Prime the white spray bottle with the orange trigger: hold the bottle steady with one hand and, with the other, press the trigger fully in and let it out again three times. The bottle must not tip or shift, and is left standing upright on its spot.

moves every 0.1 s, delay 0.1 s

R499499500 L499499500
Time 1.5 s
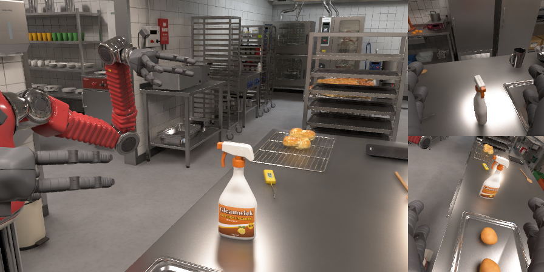C516 R447552380540538583591471470126t518426647i518574647m482574647r482426647e364582308 L480523500583522449446508416126t518574647i518426647m482426647r482574647e426587556

Rt500508503i500496502m500496502r500504502
Rt500537510i500481507m500481507r500519507
Rt500569507i500458510m500458510r500542510
Rt500591489i500447507m500447507r500553507
Rt500577476i500451502m500451502r500549502
Rt500545478i500470499m500470499r500530499
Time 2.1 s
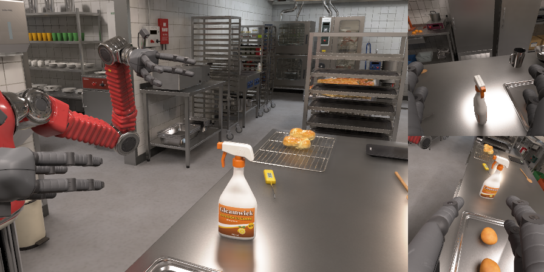C516 R447552380540538583591471470006t518509651i518531657m482531657r482469657e364582308 L480523500583522449446508416126t518574647i518426647m482426647r482574647e426587556

Ri500489499m500493500r500507500
Rt499515489i500481497m500498499r500502499
Rt495506495i500472488m500495492r500505492
Rt488491500i500473473m500492474r500509474
Rt484480501i500482457m500498458r500502459
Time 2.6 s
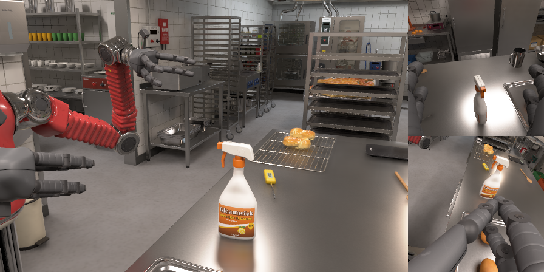C516 R447552380540538583591471470000t516520645i518527655m482507652r482493652e364582308 L480523500583522449446508416126t518574647i518426647m482426647r482574647e426587556

Rt486477502i500487458m500503463r500497463
Rt495487501m500505475r500495475
Rt498495500i500504491m500503492r500500489
Ri500502497m500503496r500497497
Ri500501498m500501498r500498498
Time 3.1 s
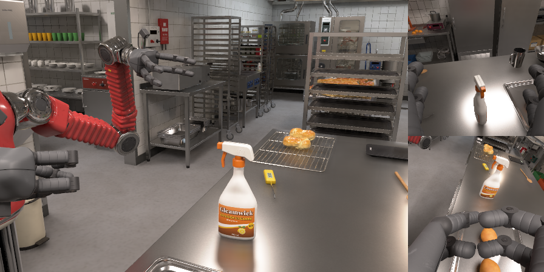C516 R447552380540538583591471470000t501499646i518512611m482510610r482491609e364582308 L480523500583522449446508416126t518574647i518426647m482426647r482574647e426587556

Rt499500500i500500498r500498499e499496498
Re495491494
Rt500501500e493487492
R501499503t500503500i500499499e494489493 L500499500500500501500t500498500i500502500m500502500r500498500
R506503514502502500500e502497499 L504502497501499504500t500494500i500506500m500506500r500494500
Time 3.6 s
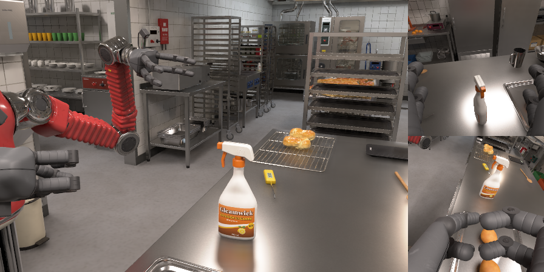C516 R447552380540538583591471470000t500499646i518512609m482511608r482489608e362577306 L480523500583522449446508416126t518574647i518426647m482426647r482574647e426587556

R512507525503504500500t500500501 L510506493503498507500t500491500i500509500m500509500r500491500
R518510536505505501500 L514508490504497510500t500490500i500510500m500510500r500490500
R522512543506507501500 L516510488505497512500t500490500i500510500m500510500r500490500
R522513546506507501500 L517511487506497513500t500493500i500510500m500510500r500490500
R522513547507507501500 L517511486506497513500t500495500i500511500m500511500r500489500
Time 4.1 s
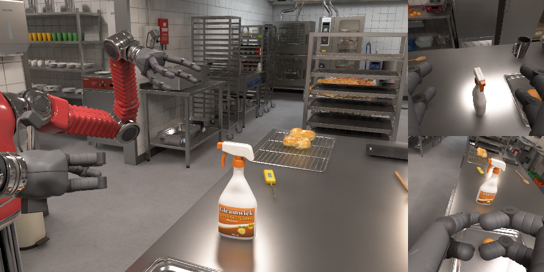C516 R456557398547532582588475459000t500500647i518511608m482511608r482489608e371582313 L487529495580540455449505414104t518560647i518440647m482440647r482560647e426571564

R523513545507508501500 L516511487505497513500t500495500i500511500m500511500r500489500
R522513545506508500500 L516511488505497513500t500494500i500511500m500511500r500489500
R520511542505507500500 L515510489505497512500t500493500i500511500m500511500r500489500
R519510538505506501500 L514509491504497511500t500492500i500512500m500512500r500488500e479422505
R519511537506506501500 L514509490504497511500t500492500i500505500m500505500r500495500e489432493
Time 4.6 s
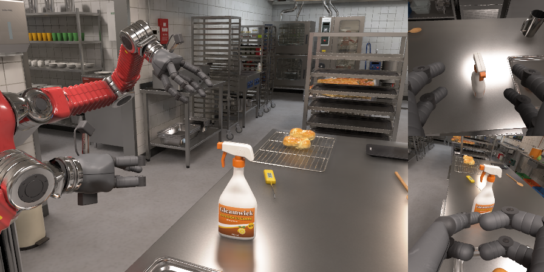C516 R468564422557524579582481446000t500500647i518511608m482511608r482489608e384590327 L496536489570563466454502411078t518551647i518456647m482456647r482544647e417533571

R522513542506507501500 L516511487504498512500t500491500i500505500m500505500r500495500e499436481
R524513546506508500500 L518511485505497513500t500491500i500504500m500504500r500496500
R523514547506508501500 L518511485505497513500t500496500
R522513545506508501500 L518511486505497513500t500495499i500511498m500511498r500489498
R523513546506508501500 L518511487505497513500t500499500i500501500m500501500r500499500
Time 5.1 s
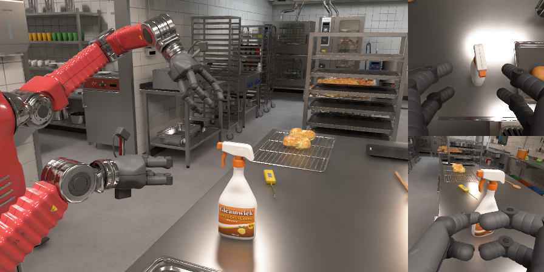C516 R481572445566516573575490435000t500500647i518511608m482511608r482489608e393601352 L505543482554581476460500408059t518539647i518464647m482464647r482536647e421503556

R524514548506508501500e506517559 L518512486505497513500t500497500i500502500m500502500r500498500
R524514546506508501500e505510555 L518512486505497513500i500496501m500496501r500504501
R520511540506507500500e502507550 L515510488504498511500
R515509532504505500500e500505540 L511507490503498508500
R509506520502504501500e500501525 L507504494502499505500
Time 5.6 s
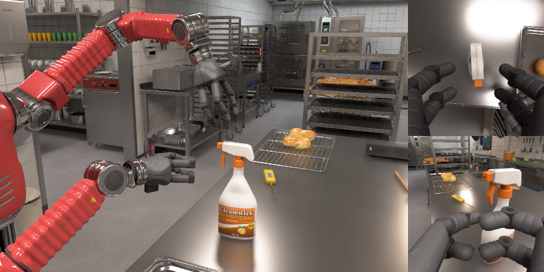C516 R493579469574509566566498425000t500500647i518511608m482511608r482489608e395606380 L515550475534593487465500406055t518536647i518465647m482465647r482535647e434494537

R503502508e500500510
hold
hold
hold
R500499500
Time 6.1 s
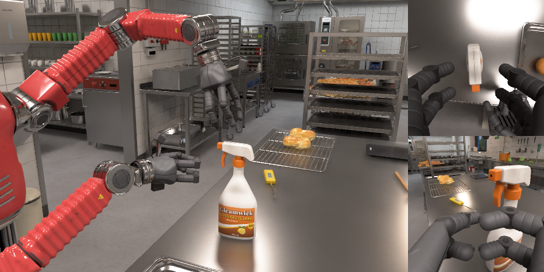C516 R495580473576509564564500424000t500500647i518511608m482511608r482489608e395606383 L516551474532594488466500406055t518536647i518465647m482465647r482535647e435494535

hold
L498498501
hold
hold
hold
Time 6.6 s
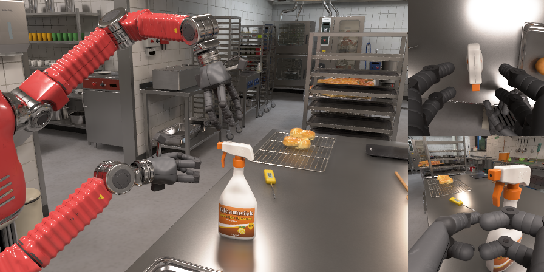C516 R495580473576509564564500424000t500500647i518511608m482511608r482489608e396606383 L516551474532594488466500406055t518536647i518465647m482465647r482535647e435494535

R501499502 L503505500500499500500t500498500i500502500m500502500r500498500
R503499504500499499500 L506512499500498500500t500495500i500505500m500505500r500495500
R506500506 L509520499500497500500t500495500i500505500m500505500r500495500
R507500506501498500500e508490497 L510523499500497500500t500495500i500506500m500506500r500494500
R507500506e511486493 L510525498500497500500t500495500i500506500m500506500r500494500
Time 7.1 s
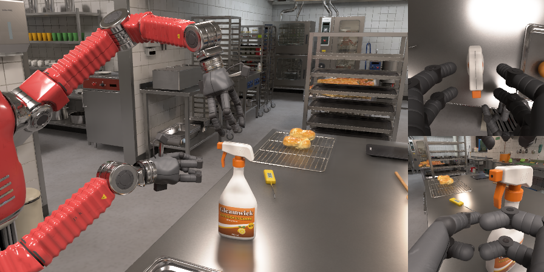C516 R497580475575509565565500424000t500500647i518511608m482511608r482489608e398603383 L519558474532594490469500405046t518531647i518469647m482469647r482531647e438496533

R507500504500499500500 L509525497500497500500t500495500i500506500m500506500r500494500
R507500504500498500500 L507520498500498499500t500495500i500506500m500506500r500494500
R508500504 L504513499500498499500t500495500i500506500m500506500r500494500
R508499502500498500500 L501506500t500495500i500506500m500506500r500494500
R508500501 Lt500494500i500506500m500506500r500494500
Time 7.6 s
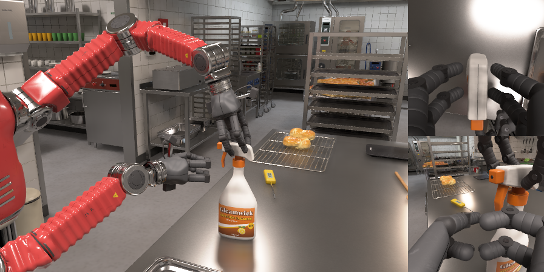C516 R502581477573509567568500426000t500500647i518511608m482511608r482489608e402597381 L523570473532594491473500404030t518524647i518478647m482478647r482522647e442498530

R509500499499498500500 Lt500495500i500506500m500506500r500494500
R509499500 Lt500494500i500506500m500506500r500500499
R508499498500499500500 Lt500498499i500503499m500503499r500497499
R504498499 Lt500490496i500515494m500515494r500484494
R502498499 Lt500481491i500526487m500526487r500471487
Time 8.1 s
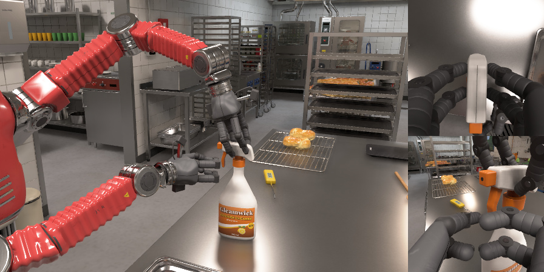C516 R507582476571509570570500428000t500500647i518511608m482511608r482489608e406591380 L523570473532594491473500404021t518520647i518483647m482483647r482520647e442498530

Lt500475488i500533482m500533482r500464481
Lr500466482
Lt500477489
hold
hold
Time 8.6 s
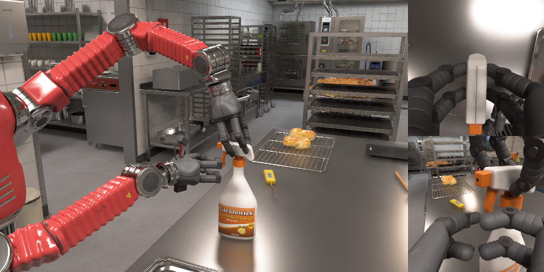C516 R507582476571509570570500428000t500500647i518511608m482511608r482489608e406590380 L523570473532594491473500404018t518517646i518484646m482484646r482517646e442498530

R498498501
R497497501 L499496500
hold
hold
hold
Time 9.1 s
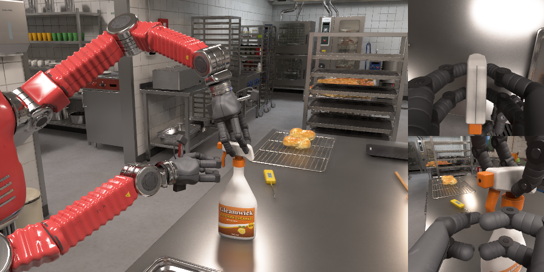C516 R507581477571509570570500428000t500500647i518511608m482511608r482489608e406591380 L523570473532594491473500404018t518517646i518484646m482484646r482517646e442498530

R504499499 L498500501
R510499498 L498503501
R514499496 L498504501
R516499494 L498503501
R516500493 L497503502
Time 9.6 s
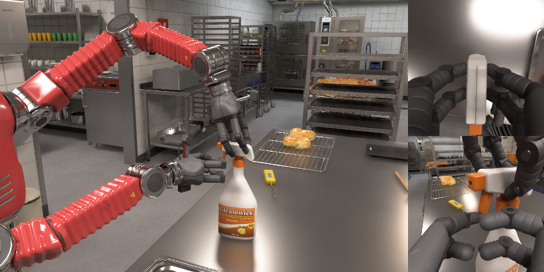C516 R511581475571509570570500429000t499498648i518511608m482511608r482489608e409584379 L523570473533594491473500404018t518517646i518484646m482484646r482517646e442498530

R515500493t501504499 L496503502
R510499495t501506498
R506499496
Rt502509497
Rt502510497
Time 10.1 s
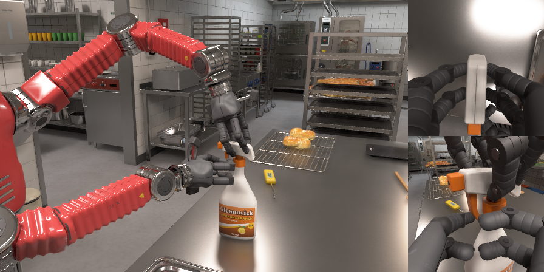C516 R515582474571509570571500429004t499491650i518511608m482511608r482489608e411579378 L524570473533594491473500404018t519517646i518484646m482483646r482517646e442499530

R503499499t502511496
R493499504t502512496 L496503500
R484498508t502514495 L497503500
R481497508t502513495 L498503501
R485497506t502513495e492516502
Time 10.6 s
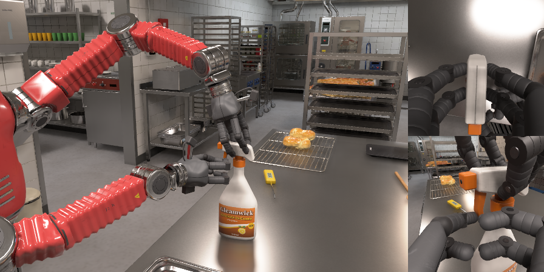C516 R510581476571509570570500429000t500499647i518511608m482511608r482489608e407588380 L523570473533594491473500404018t519517646i518484646m482484646r482517646e442499530

R491498504t501506498e496507500
Rt499496502e498503500
Rt499492503
Rt499493503
hold
